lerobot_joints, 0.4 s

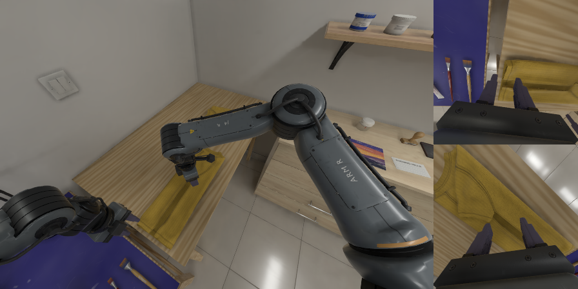R joints 108 15 -116 89 -72 12 82, 534 -97 103, 8 -7 -99, -98 15 -9, 60. L joints 105 40 -111 107 -68 10 8, 475 170 94, 1 -15 -99, 52 -84 14, 36. Torso joints 318. Base. Head -30 50. Camera 227 -39 667, 56 -32 -77, -50 -87 0
{"right_j1.pos": 108.3, "right_j2.pos": 15.1, "right_j3.pos": -116.2, "right_j4.pos": 89.4, "right_j5.pos": -71.6, "right_j6.pos": 12.0, "right_j7.pos": 81.5, "right_grip.pos": 64, "left_j1.pos": 104.7, "left_j2.pos": 40.4, "left_j3.pos": -110.6, "left_j4.pos": 107.4, "left_j5.pos": -67.7, "left_j6.pos": 10.3, "left_j7.pos": 8.4, "left_grip.pos": 38, "t1.pos": 317.8, "forward.pos": 0.0, "left.pos": 0.0, "turn_left.pos": 0.0, "pan.pos": -30.0, "tilt.pos": 49.9}

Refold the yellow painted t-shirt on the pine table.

{"right_j1.pos": 109.1, "right_j2.pos": 9.6, "right_j3.pos": -114.7, "right_j4.pos": 95.4, "right_j5.pos": -70.7, "right_j6.pos": 11.9, "right_j7.pos": 104.4, "right_grip.pos": 55, "left_j1.pos": 104.6, "left_j2.pos": 40.3, "left_j3.pos": -110.7, "left_j4.pos": 107.4, "left_j5.pos": -67.6, "left_j6.pos": 10.2, "left_j7.pos": 8.4, "left_grip.pos": 38, "t1.pos": 318.5, "forward.pos": 0.0, "left.pos": 0.0, "turn_left.pos": 0.0, "pan.pos": -30.0, "tilt.pos": 49.9}
